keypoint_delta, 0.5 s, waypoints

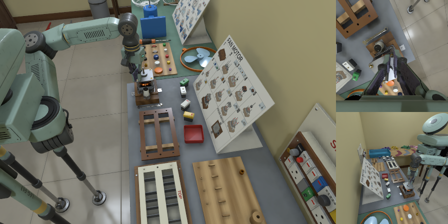R -162 640 779, 0 100 0, -93 0 37, 7. Base. Camera 770, -3 75 66, 100 4 0

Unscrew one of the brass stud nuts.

R496501500494500516506500484 B500500500
